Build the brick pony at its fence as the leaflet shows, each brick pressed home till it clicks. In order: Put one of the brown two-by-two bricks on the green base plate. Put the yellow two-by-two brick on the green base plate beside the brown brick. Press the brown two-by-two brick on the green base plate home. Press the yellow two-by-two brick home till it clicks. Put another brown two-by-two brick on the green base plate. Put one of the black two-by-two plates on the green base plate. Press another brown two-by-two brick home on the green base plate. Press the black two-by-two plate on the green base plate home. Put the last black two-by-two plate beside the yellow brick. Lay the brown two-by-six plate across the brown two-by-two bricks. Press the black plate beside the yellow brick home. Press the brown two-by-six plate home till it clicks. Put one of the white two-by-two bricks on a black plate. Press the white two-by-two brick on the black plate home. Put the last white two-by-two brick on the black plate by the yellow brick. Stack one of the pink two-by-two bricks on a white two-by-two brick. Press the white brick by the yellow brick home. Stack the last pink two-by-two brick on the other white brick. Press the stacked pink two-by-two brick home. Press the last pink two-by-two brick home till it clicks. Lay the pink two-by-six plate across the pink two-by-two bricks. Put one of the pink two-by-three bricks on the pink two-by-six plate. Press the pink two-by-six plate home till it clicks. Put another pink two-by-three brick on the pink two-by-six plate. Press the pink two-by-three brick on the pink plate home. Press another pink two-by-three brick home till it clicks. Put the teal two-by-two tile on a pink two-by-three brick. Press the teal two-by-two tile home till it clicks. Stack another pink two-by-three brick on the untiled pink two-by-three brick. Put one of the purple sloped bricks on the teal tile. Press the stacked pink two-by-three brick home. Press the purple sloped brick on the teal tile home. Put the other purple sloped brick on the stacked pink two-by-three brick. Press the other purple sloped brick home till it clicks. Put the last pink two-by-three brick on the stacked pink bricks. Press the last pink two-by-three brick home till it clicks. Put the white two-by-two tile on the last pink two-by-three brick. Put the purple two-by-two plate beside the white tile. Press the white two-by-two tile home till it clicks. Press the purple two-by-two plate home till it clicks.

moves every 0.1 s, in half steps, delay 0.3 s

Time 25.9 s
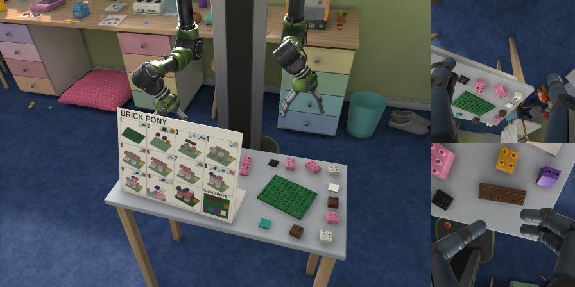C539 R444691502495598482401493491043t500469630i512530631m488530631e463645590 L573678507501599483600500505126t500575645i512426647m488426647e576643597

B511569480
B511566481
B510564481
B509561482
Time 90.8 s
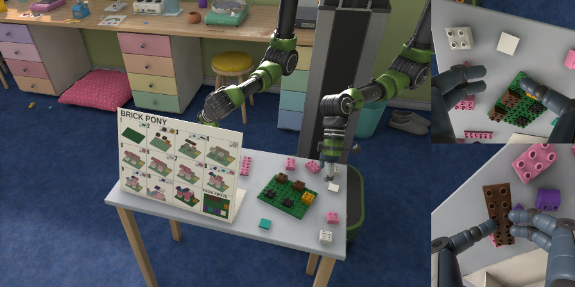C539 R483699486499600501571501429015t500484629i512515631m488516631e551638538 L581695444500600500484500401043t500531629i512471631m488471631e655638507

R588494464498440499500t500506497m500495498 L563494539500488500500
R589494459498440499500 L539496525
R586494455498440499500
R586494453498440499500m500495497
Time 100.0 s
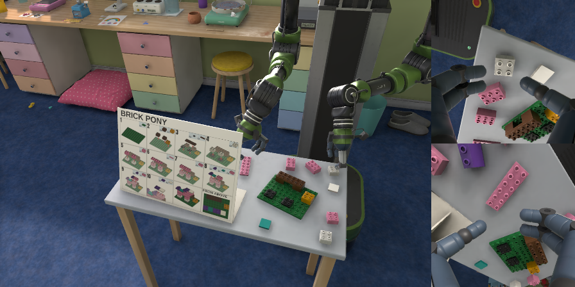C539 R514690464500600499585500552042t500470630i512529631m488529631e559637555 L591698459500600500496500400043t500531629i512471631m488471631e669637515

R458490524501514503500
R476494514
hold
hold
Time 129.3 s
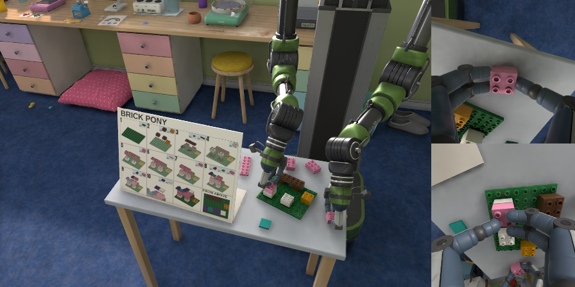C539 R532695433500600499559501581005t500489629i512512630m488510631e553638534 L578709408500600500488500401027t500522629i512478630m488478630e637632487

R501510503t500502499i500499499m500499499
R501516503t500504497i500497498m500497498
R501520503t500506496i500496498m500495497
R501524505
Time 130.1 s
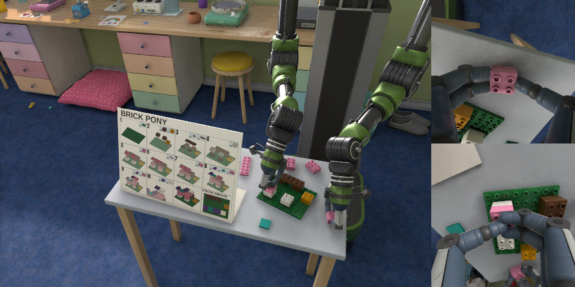C539 R532697434500600499559501581000t500497627i512504628m488503628e553638534 L578709408500600500488500401027t500522629i512478630m488478630e637632487

hold
R500524504
hold
L498502499
L497502498
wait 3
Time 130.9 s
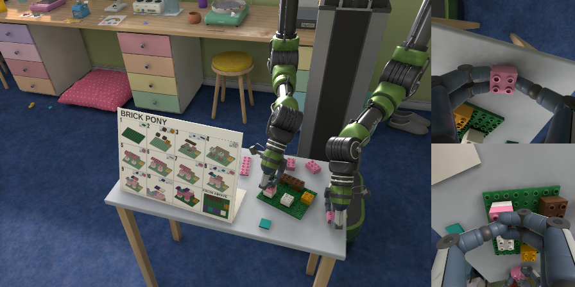C539 R532698434500600498559502581000t500497626i512503626m488503627e553638534 L578709408500600500488500401027t500522629i512478630m488478630e637632486

R499504502
R499486497
R499474497
R499468502500502500500m500498500
R491464516500512500500t500496501i500505501m500504501
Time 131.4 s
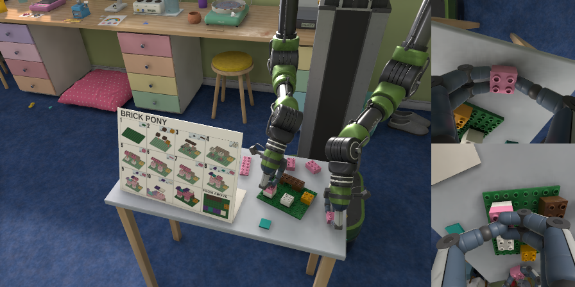C539 R532697434500600499559501581000t500497627i512503627m488503627e553638534 L577709408500600500488500401027t500522629i512478630m488478630e637632486

R480470535500526500500t500483502i500515502m500515502 L502496504
R468470551500540500500t500476502i500519501m500519501 L498480503500502500500
R460470560500548500500t500478501i500520501m500520501 L490460506500506500500
R455468564500554500500i500514500m500515500 L465450517500516500500
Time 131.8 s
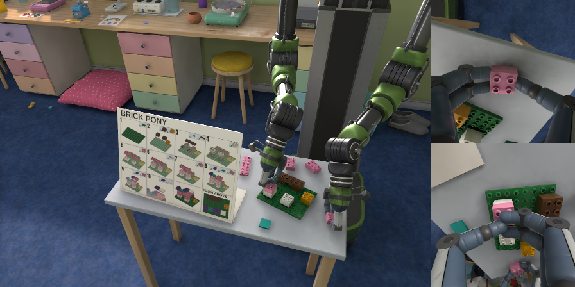C539 R531693434500600499560501580000t500496628i512505629m488504629e553638534 L577709407500600500488500401027t500522629i512478630m488478630e637632486

R452472570502556501500 L440450532501526498500
R453480572502558501500 L417456542503536499500
R453490572502558501500 L407462548503540499500
R453502572500558500500 L404468550503542499500
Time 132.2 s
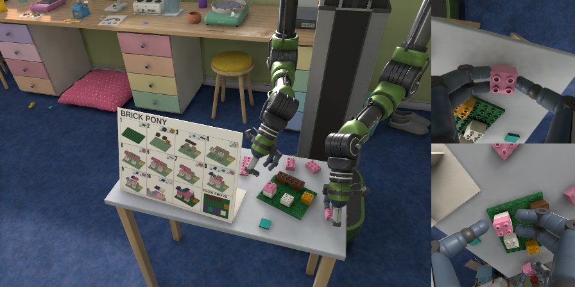C539 R525688443500600499579500562037t500471630i512526631m488526631e553638539 L575704408500600500484500401027t500522629i512478630m488478630e637632487

R452510570500558500500 L405472548502542501500
R454520571502556501500 L414480545502540501500
R456526567502554501500 L424488539500534500500
R459528562502550501500 L445504530500524500500
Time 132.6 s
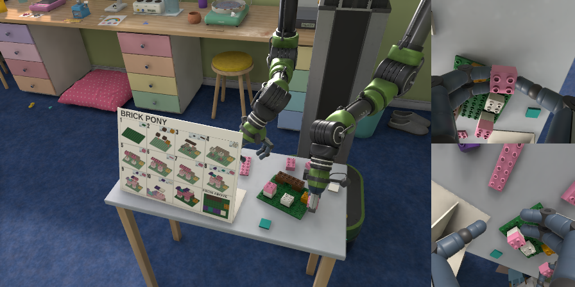C539 R517686455500600499595500532043t500470630i512530631m488530631e554638544 L561697416501600501463502407027t500522629i512478630m488478630e632631487

R464526553502544501500 L466516519502516501500
R472520544502536501500 L485518510
R481516533500528500500 L495512504
R488510521
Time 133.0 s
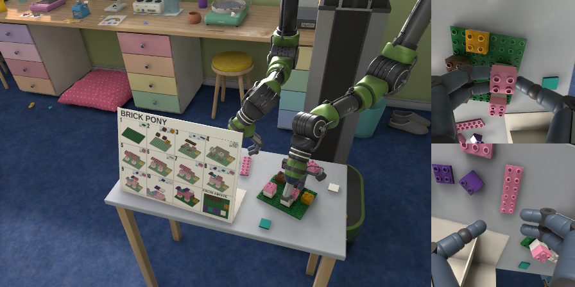C539 R509690466500600499600500501043t500469630i512530631m488530631e556638548 L547695422502600501445502416027t500522629i512478630m488478630e626628486

R496504511
R500500504501502503500
hold
hold
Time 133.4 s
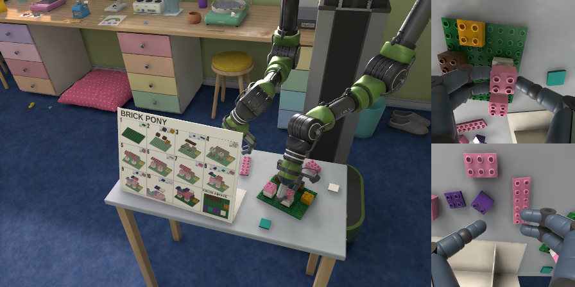C539 R505693472500600499598499483043t500469630i512530631m488530631e557638549 L545698424502600502442503419027t500522629i512478630m488478630e624628485

R502498501500500500500
hold
L503498502
L505496503
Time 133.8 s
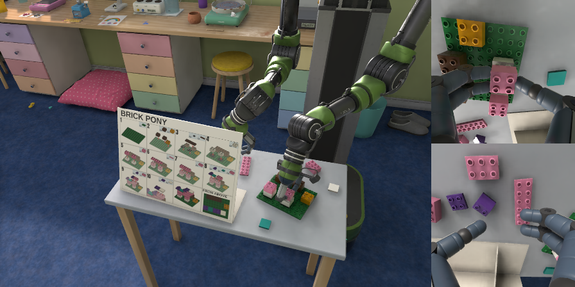C539 R505693472500600500598500482043t500469630i512530631m488530631e557638549 L545698424501600502442503418027t500522629i512478630m488478630e624628486

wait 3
L502502501497502501500
L502506501496502502500
L501508503
L501510503
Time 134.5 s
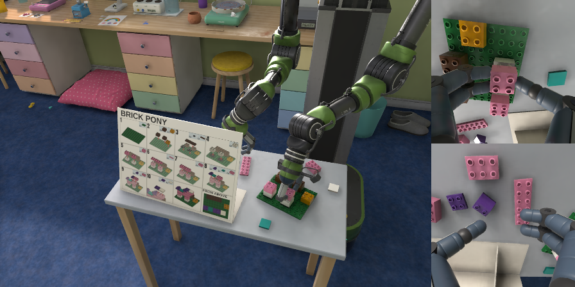C539 R505693472500600500598500482043t500469630i512530631m488530631e557638549 L545698424501600502442503418027t500522629i512478630m488478630e625628486

L502510501
L502510501
L502510501
L502510501
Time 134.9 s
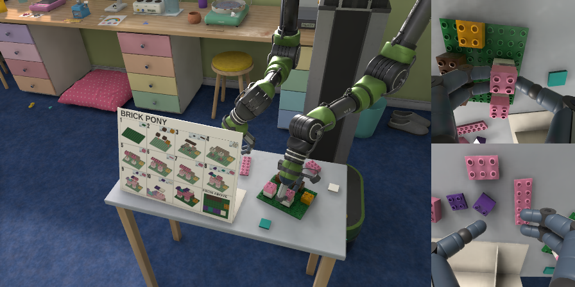C539 R505693472500600500598500482043t500469630i512530631m488530631e557638549 L545699424501600501441501419027t500522629i512478630m488478630e625628486

L502510501
hold
hold
L503508502
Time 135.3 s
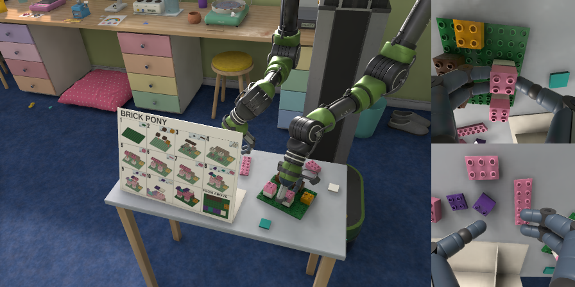C539 R505693472500600500598500482043t500469630i512530631m488530631e557637549 L545700424500600501441501419027t500522629i512478630m488478630e625628486

hold
hold
L503502502t500498499i500503499m500503499
L503500502t500499500i500501500m500501500
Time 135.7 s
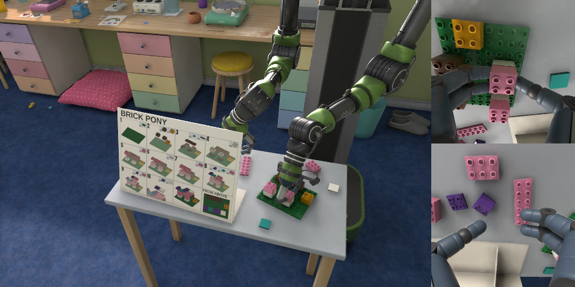C539 R505693472500600500598500482043t500469630i512530631m488530631e557638548 L545701424500600501441501419027t500522629i512478630m488478630e625628486

Lt500501500i500499500m500499500
L502496501t500503500i500497500m500497500
L502484501t500503500i500497500m500497500
L502470501t500499500i500500501m500501500
L502464501t500496499i500503500m500503500
L503468502t500493498i500505499m500505499
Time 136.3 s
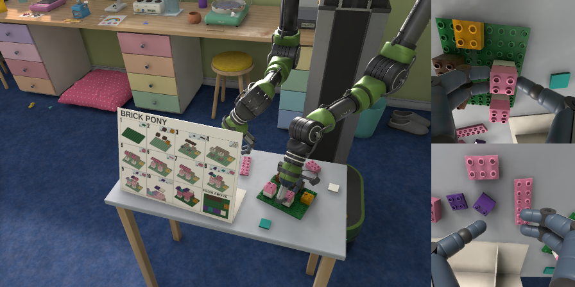C539 R505693472500600500598500482043t500469630i512530631m488530631e557638549 L545701424501600501441501419031t500525629i512476630m488476630e625628486

L502478501t500496501i500505501m500504501
Lt500497502i500504501m500504501
Lt500497502i500504501m500504501
Lt500495500i500505500m500505500
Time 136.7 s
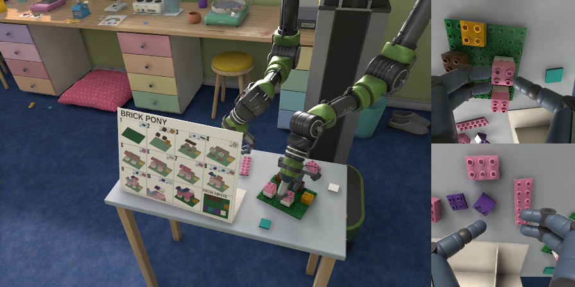C539 R505693472500600500598500482043t500469630i512530631m488530631e557638549 L545695424500600501441501419024t500520628i512479630m488479630e626629487

Lt500495500i500505500m500505500
Lt500495500i500505500m500505500
Lt500495500i500505500m500505500
L502500501t500495500i500505500m500505500
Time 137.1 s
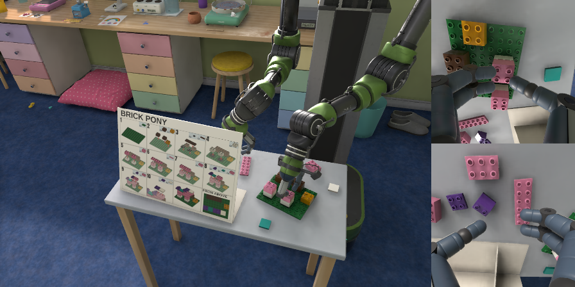C539 R505693472500600500598500482043t500469630i512530631m488530631e557638549 L545695424500600501441501419015t500516630i512484631m488484631e626629487

Lt500495500i500505500m500505500
Lt500495500i500505500m500505500
L502502501t500496500i500506500m500505500
L502504501t500498499i500502499m500502499
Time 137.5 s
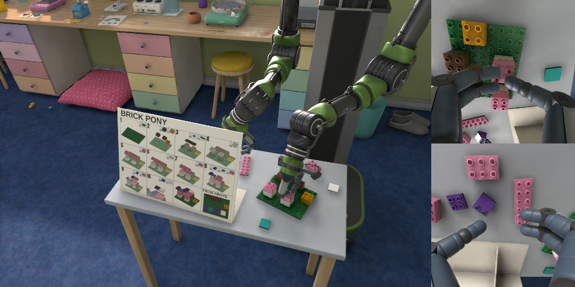C539 R505693472500600500598500482043t500469630i512530631m488530631e557638549 L545695424501600501441501419003t500510630i512490631m488489631e626629487

L502510501t500496497i500503498m500503498
L503516502t500494496i500505497m500505497
L505518503t500494497
L507520504t500499500i500501500m500501500
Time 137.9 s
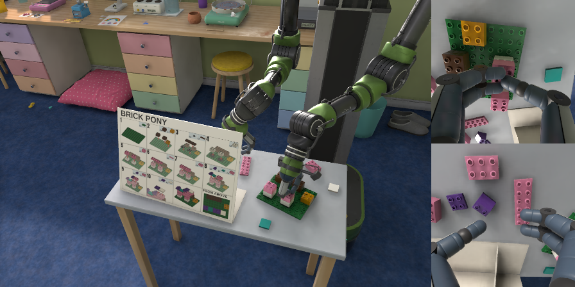C539 R505693472500600500598500482043t500469630i512530631m488530631e557638549 L545695424501600501441501419000t500506629i512494631m488494631e626629487

L509524505500502500500t500498499i500501500m500501500
L509528505t500496498i500503499m500503499
hold
hold
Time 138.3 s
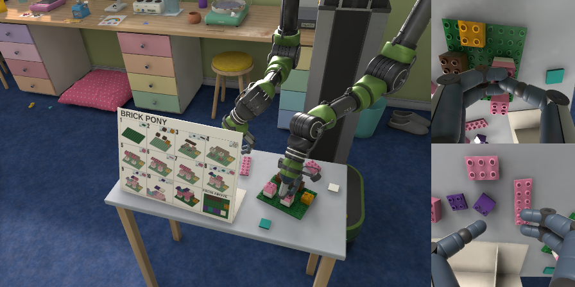C539 R505693472500600500598500482043t500469630i512530631m488530631e557637549 L545697424500600500441500419000t500503627i512496629m488496629e626628486

Li500502501m500502501
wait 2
R517498494 L503504502
R535498488 L502486501
R550504485 L500474500
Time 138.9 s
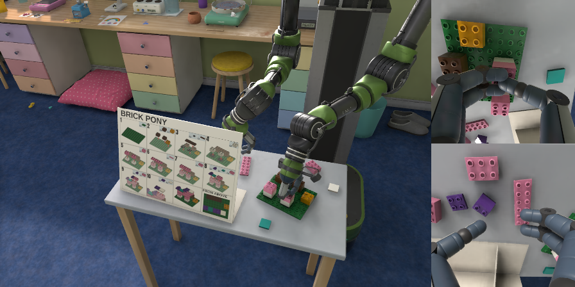C539 R505693473500600499598500482043t500469630i512530631m488530631e557637548 L545697424500600500441500420000t500503627i512497627m488497627e626628487

R555512486 L505468503t500497498i500502500m500502500
R542522492 L526472522t500504500i500496500m500496500
R525530496 L550484545500502500500t500517502i500485501m500485501
R510524499 L570492571500506500500t500524502i500481501m500481501
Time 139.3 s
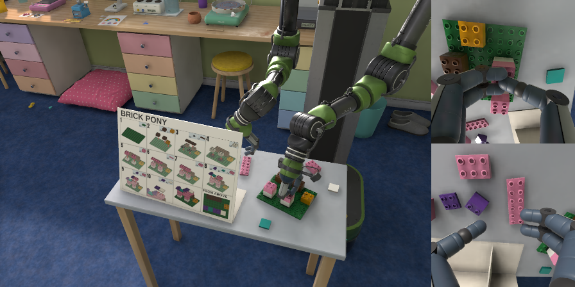C539 R509694471500600500598500482043t500469630i512530631m488530631e556638549 L545696424500600501441501419000t500503628i512496629m488496629e626629487

L579496590500510500500t500522501i500480501m500480501
L581496603500514500500i500486500m500486500
R502500501 L580496609500518500500m500492500
L573498612500520500500i500496500
